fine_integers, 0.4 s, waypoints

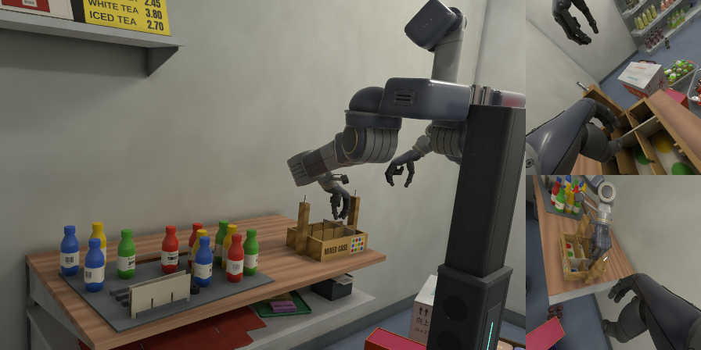R 390 -482 249, 0 0 -100, 78 63 0, 38, tips 15 21 124, 24 73 125, 7 73 125, -9 40 66, -21 39 60. L 487 -252 122, 0 -4 -100, 6 100 -4, 15, tips 15 -32 124, 24 -62 125, 6 -62 125, -10 -40 61, -22 -39 55. Base. Camera -504 1070 564, 72 -67 -19, -67 -74 8
38970,-48167,24925,13572,28321,47,3776,1500,2061,12434,2361,7337,12517,672,7336,12488,-948,4008,6607,-2127,3933,5963,48747,-25216,12170,984,31376,-670,1528,1474,-3187,12376,2390,-6214,12505,594,-6217,12491,-964,-4010,6086,-2190,-3941,5525,0,0,0

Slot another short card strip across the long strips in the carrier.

38972,-48133,24927,13575,28319,33,3789,1515,2041,12437,2369,7283,12526,670,7260,12512,-953,4011,6542,-2093,3934,5890,48291,-19949,20533,-804,31438,-573,1694,1450,-3104,12381,2390,-6239,12506,615,-6317,12491,-965,-4014,6348,-2149,-3939,5817,3,-1,-3
